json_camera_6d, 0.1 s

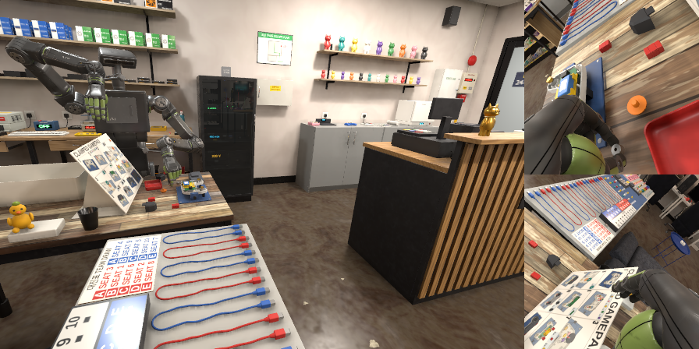R -715 -263 1105, -4 95 32, 41 31 -86, 96, tips 15 -12 123, 21 106 124, 4 106 125, -13 107 122, -28 104 102. L -481 47 1293, -4 94 33, -60 -28 75, 2, tips 16 -35 124, 16 -59 125, 7 -45 63, -10 -43 56, -22 -42 51. Base. Camera 1244, 4 -95 -32
{"right": {"position": [-0.715, -0.263, 1.105], "rotation": [0.911, -0.095, 0.402, 0.411, 0.312, -0.857], "gripper": 0.096, "thumb": [0.015, -0.012, 0.123], "index": [0.021, 0.106, 0.124], "middle": [0.004, 0.106, 0.125], "ring": [-0.013, 0.107, 0.122], "little": [-0.028, 0.104, 0.102]}, "left": {"position": [-0.481, 0.047, 1.293], "rotation": [-0.799, 0.169, -0.578, -0.600, -0.284, 0.748], "gripper": 0.002, "thumb": [0.016, -0.035, 0.124], "index": [0.016, -0.059, 0.125], "middle": [0.007, -0.045, 0.063], "ring": [-0.010, -0.043, 0.056], "little": [-0.022, -0.042, 0.051]}, "base": [0.000, 0.000, 0.000]}

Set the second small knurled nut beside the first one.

{"right": {"position": [-0.715, -0.264, 1.106], "rotation": [0.911, -0.096, 0.402, 0.411, 0.312, -0.857], "gripper": 0.096, "thumb": [0.015, -0.012, 0.123], "index": [0.021, 0.106, 0.124], "middle": [0.004, 0.106, 0.125], "ring": [-0.013, 0.107, 0.122], "little": [-0.028, 0.104, 0.102]}, "left": {"position": [-0.481, 0.051, 1.294], "rotation": [-0.793, 0.171, -0.584, -0.607, -0.283, 0.742], "gripper": 0.000, "thumb": [0.017, -0.047, 0.120], "index": [0.018, -0.047, 0.120], "middle": [0.007, -0.044, 0.063], "ring": [-0.011, -0.043, 0.056], "little": [-0.022, -0.042, 0.051]}, "base": [0.000, 0.000, 0.000]}
